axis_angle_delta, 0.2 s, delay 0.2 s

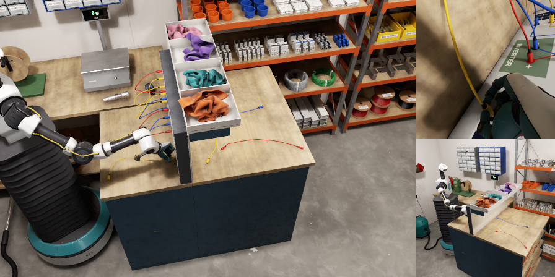R 575 -553 61, 38 -48 -79, 50 82 -26, 0, tips 17 35 106, 20 57 108, 7 45 62, -10 44 55, -22 42 51. Base. Camera -43 -1785 1691, 39 56 -73, 80 -60 -3

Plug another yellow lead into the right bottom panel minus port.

position: 0.5 -0.2 0.1; rotation: 0.04 -0.60 -0.80 0.9; gripper: 0.0; thumb: 0.5 2.1 -1.2; index: 0.3 -2.1 -1.6; middle: 0.0 0.0 0.1; ring: 0.0 0.0 0.0; little: 0.0 0.0 0.0
base: 0.0 0.0 0.0
